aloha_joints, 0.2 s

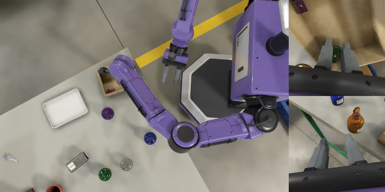R joints 131 23 51 125 39 2 76, 389 104 107, 14 81 -57, 98 -18 0, 36. L joints 102 23 72 77 76 100 8, 561 98 28, -7 1 -100, -19 -98 0, 21. Torso joints 674. Camera 470 323 1265, 1 -12 -99, -100 -8 -1
[1.782, 0.397, 1.250, 1.336, 1.332, 1.741, 0.147, 0.22, 2.288, 0.402, 0.897, 2.186, 0.674, 0.027, 1.329, 0.39, 0.674]

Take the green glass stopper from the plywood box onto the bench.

[1.859, 0.392, 1.250, 1.305, 1.356, 1.822, 0.045, 0.18, 2.288, 0.402, 0.897, 2.186, 0.674, 0.028, 1.329, 0.39, 0.674]
